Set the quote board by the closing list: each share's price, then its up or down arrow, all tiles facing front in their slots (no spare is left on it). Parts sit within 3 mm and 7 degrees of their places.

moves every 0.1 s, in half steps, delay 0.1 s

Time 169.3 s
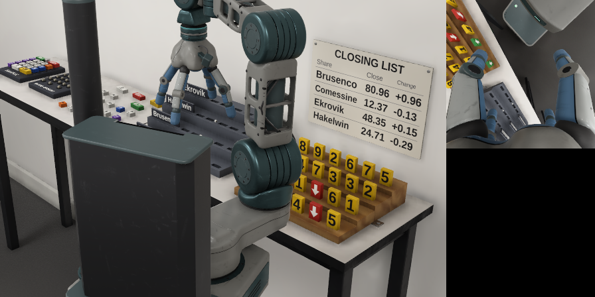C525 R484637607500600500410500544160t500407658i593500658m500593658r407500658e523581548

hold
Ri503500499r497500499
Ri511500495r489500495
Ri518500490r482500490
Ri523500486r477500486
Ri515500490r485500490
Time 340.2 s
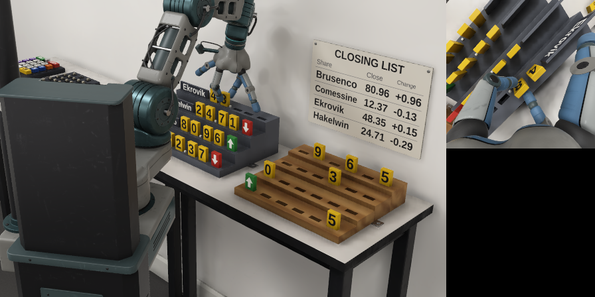C525 R504667710486598515572500570022t500479658i624500638m500520658r376500638e480586640

R522454469498500498500
R542468445497500496500t500501499
R554486422495500497500e500480461
R560504413495500497500
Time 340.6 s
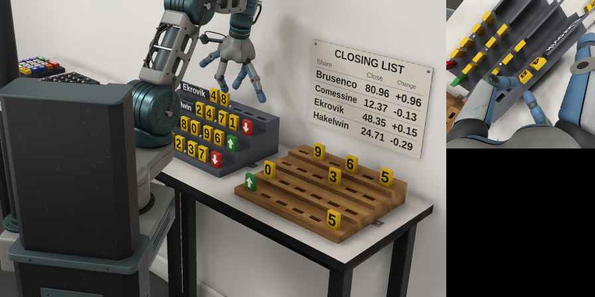C525 R509659704487598514572499570022t500479658i624500638m500520657r376500638e481584635

R562514412495500497500
R562518412495500497500
R564520410495500495500
R562520410495500495500
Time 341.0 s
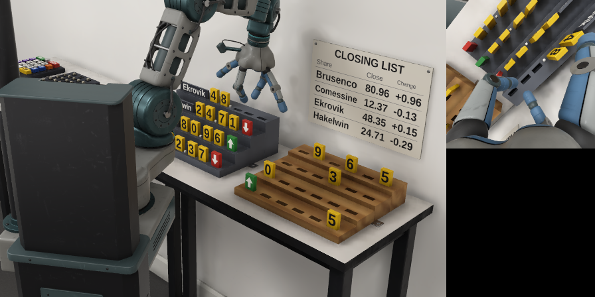C525 R522661685489599512572500570021t500480657i624500638m500520657r376500638e482580626

R562520412495500495500
R562520412493500495500
R562520412
R562520412495502497500
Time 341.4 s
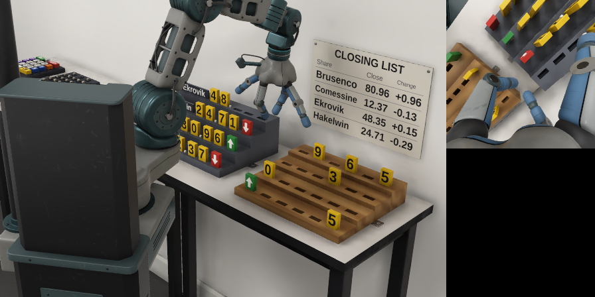C525 R535665666492599508571500570021t500480657i624500638m500520657r376500638e486578620

R564520412495502495500
R562520412495500495500
R560518413495500495500
R562518412495500495500
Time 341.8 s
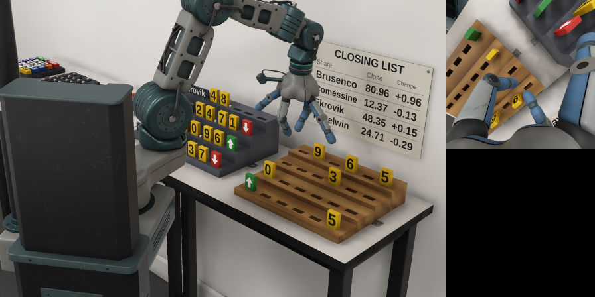C525 R549670647495600506572500570021t500480657i624500638m500520657r376500638e492579613

R562520412495500495500
R562522414495500495500
R559522417495502497500
R549526429495502497500
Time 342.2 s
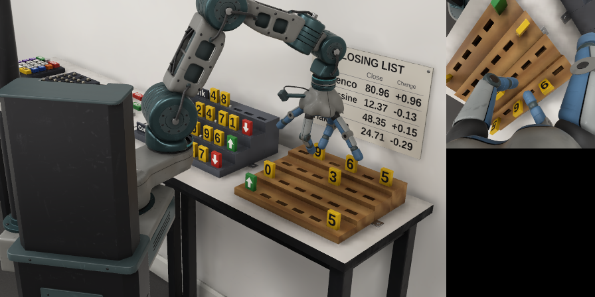C525 R562674628498600502572500570021t500480657i624500638m500520657r376500638e500580607

R538530445497500496500
R521532471
R506534491
R498528502
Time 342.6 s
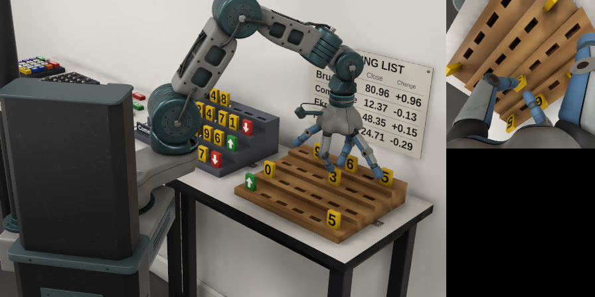C525 R571680616499600501572500570021t500480657i624500638m500520657r376500638e508583603

R498522502
hold
hold
hold
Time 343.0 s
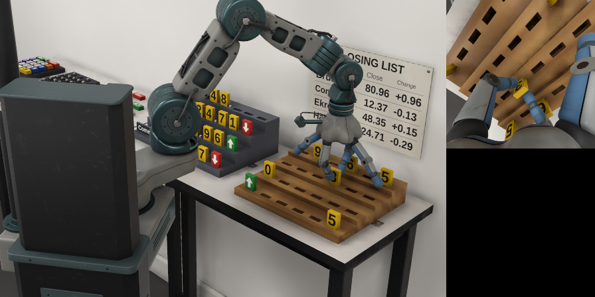C525 R571685616500600501572500570021t500480657i624500638m500520657r376500638e509584604

hold
Rt500506500m500494500
hold
Rm500494500
Rm500495500
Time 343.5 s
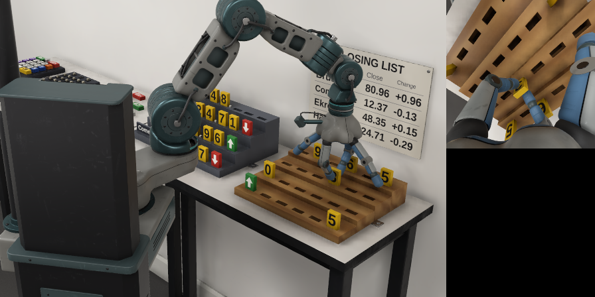C525 R571685616500600500572500570013t500484657i624500638m500517658r376500638e509584604

Rm500495500
Rt500502501m500494500
Rm500493499
Rt500504500m500492497
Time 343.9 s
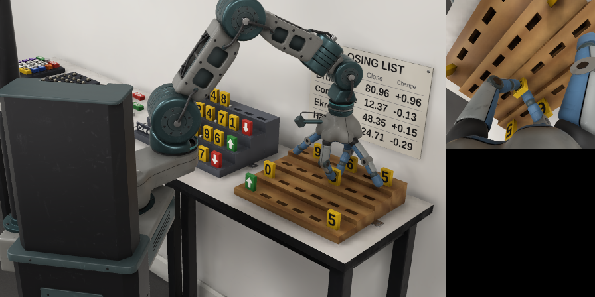C525 R571685616500600501572500570009t500485658i624500638m500513659r376500638e509584604

Rt500505498m500491495
Rt500506496m500494496
Rt500506495m500496497
hold
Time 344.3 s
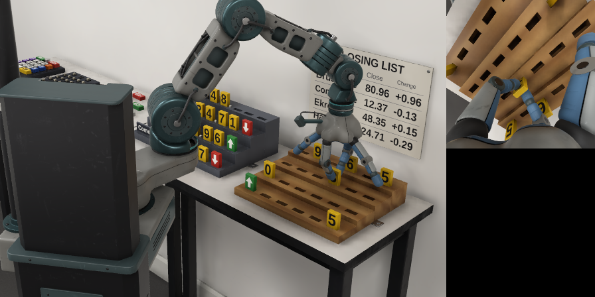C525 R571685616500600501572500570008t500486659i624500638m500512659r376500638e509584604

hold
hold
R500486500
R498470502
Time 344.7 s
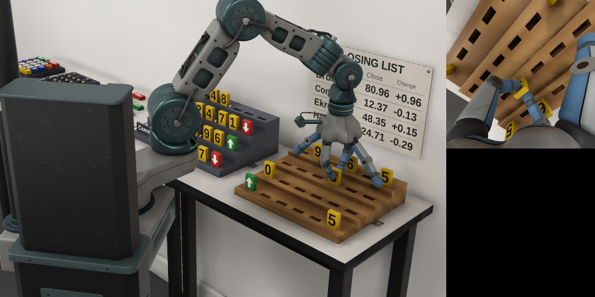C525 R571685616500600501572500569008t500487657i624500638m500514659r376500638e509584604

R489454515
R478448531
R462450556
R448458578
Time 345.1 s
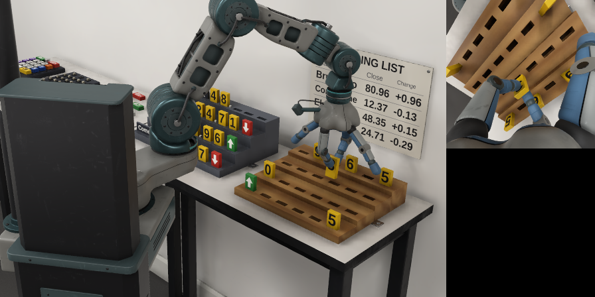C525 R569676619500600501572499569008t500487656i624500638m500514659r376500638e504581605

R438468590
R437474592
R439478592
R439478592
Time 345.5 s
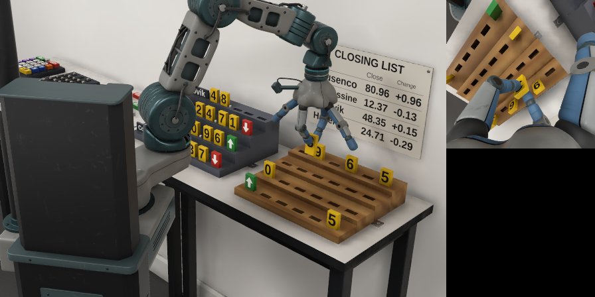C525 R556669637500600500572500569008t500487656i624500638m500514659r376500638e494578611

R437478592
R437478592
R437478592
R439478592
